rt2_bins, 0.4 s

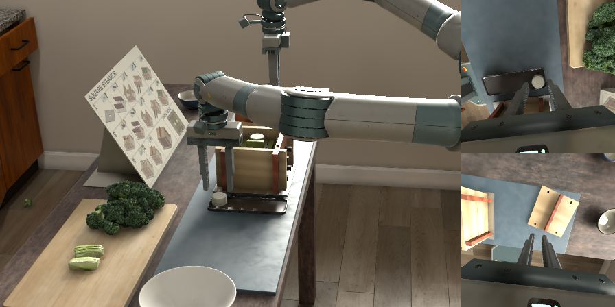R 644 -287 164, 0 0 -100, 0 -100 0, 20. L 722 154 67, 0 0 -100, 100 0 0, 49. Base. Camera 303 1793 976, 20 -88 -44, -98 -20 -5

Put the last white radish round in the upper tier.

0 128 128 128 128 128 128 215 128 128 120 128 128 128 156 128 128 128
